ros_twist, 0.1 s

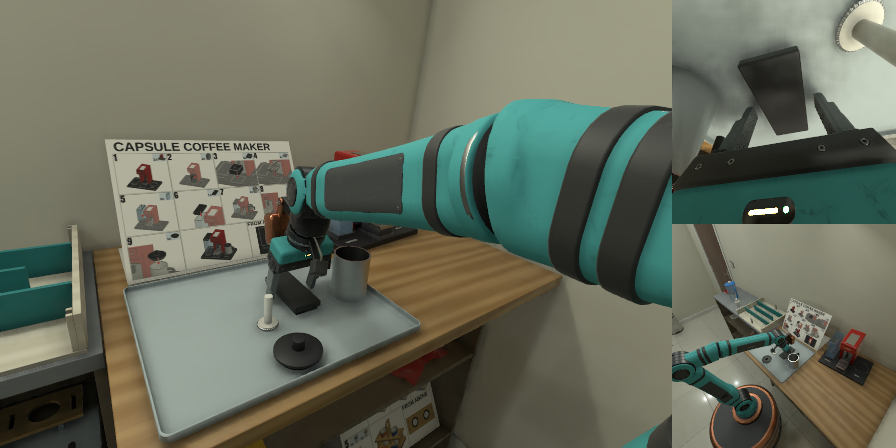R 507 -137 886, 29 -5 -95, 14 99 -1, 80. Camera 28 239 1250, 66 -67 -34, -68 -73 9

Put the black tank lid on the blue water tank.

twist: {linear: {x: 0.000, y: 0.000, z: 0.000}, angular: {x: 0.00, y: 0.00, z: 0.00}}
gripper: {position: 0.041}
